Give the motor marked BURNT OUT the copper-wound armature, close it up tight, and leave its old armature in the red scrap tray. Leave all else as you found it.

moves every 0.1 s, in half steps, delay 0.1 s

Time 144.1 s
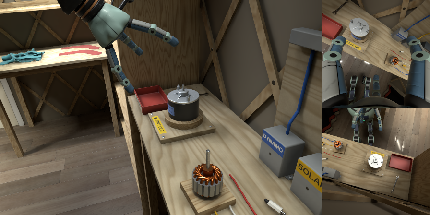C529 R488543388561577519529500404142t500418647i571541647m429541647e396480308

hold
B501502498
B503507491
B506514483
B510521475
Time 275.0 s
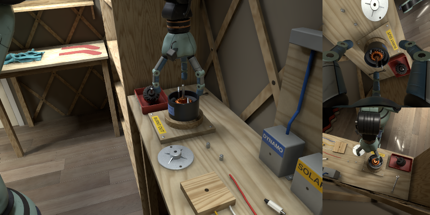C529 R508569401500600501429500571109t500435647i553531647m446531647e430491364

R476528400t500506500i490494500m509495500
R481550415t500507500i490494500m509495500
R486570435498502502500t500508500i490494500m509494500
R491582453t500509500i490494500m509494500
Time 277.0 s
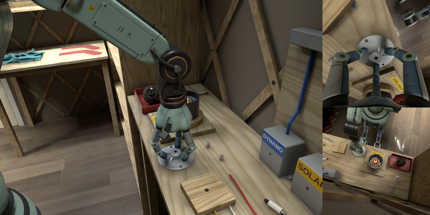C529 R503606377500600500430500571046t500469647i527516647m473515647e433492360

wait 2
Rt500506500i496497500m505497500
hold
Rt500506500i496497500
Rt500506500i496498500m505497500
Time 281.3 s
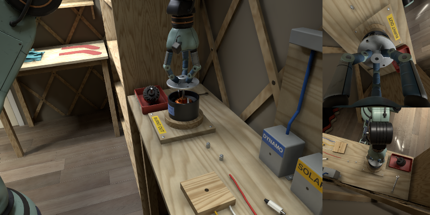C529 R513569420500600500429500570026t500481647i519511646m482511647e439499374

R500510500
R500510500
R500510500
R500510500
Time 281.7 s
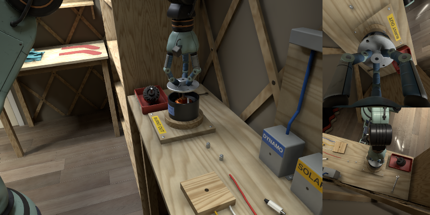C529 R513572420500600500429500570026t500481647i519511646m481511647e439500375

R500510500
R498510500
R498508500
R500508500
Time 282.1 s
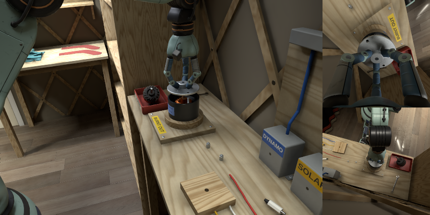C529 R513574420500600500429500570026t500481647i519511646m481511647e439500375

R500510500
R500510500
R500510500
R500510500
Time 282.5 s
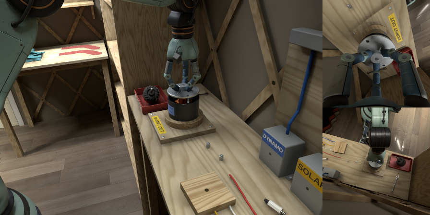C529 R513576420500600500429500570026t500481647i519511646m481511647e439500375

R500510500
R500510500
R500510500
R500508500
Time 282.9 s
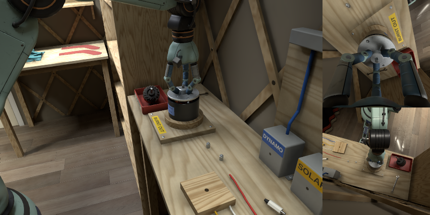C529 R513579420500600500429500570026t500481647i519511646m481511647e440500375

R500510500
R500510500
hold
R500500500
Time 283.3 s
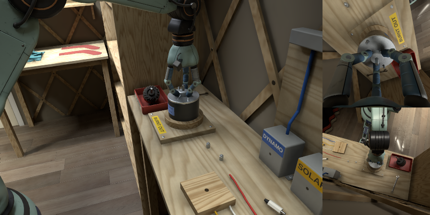C529 R513580420500600500429500570026t500481646i518512646m481511647e440500375

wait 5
Rt500510496i486492493m514491493
Rt500503499i496498498m504497498
Rt500499500i501501500m499501500
Rt500497500i503502500m497502500
Rt500493500i504502500m496502500
Rt500489500i508504500m493504500
Rt500489500i505502500m495503500
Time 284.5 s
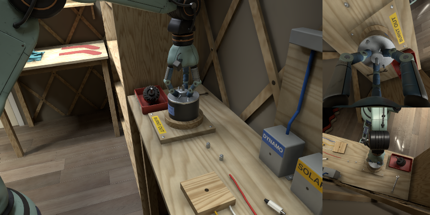C529 R513580420500600500429500570035t500476647i522514646m478513647e440500375

Rt500491500m497501500
hold
hold
Rt500504499i495497499m506497498
